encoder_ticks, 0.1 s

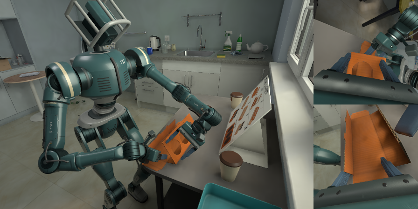R joints 27 29 -48 100 -101 68 -58, 377 1 16, -12 75 -65, 99 17 2, 85. L joints 58 13 -52 58 -85 100 -33, 475 24 81, -47 -54 -69, -77 -12 62, 85. Torso joints 353. Base. Camera 837 -448 589, -63 64 -44, 73 68 -5
2359,2375,1504,3191,904,2821,1383,85,2702,2200,1451,2711,1076,3180,1674,85,353,0,0,2048

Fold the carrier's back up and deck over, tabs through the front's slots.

2358,2368,1493,3171,883,2818,1387,84,2699,2186,1449,2672,1085,3189,1660,110,351,0,0,2048
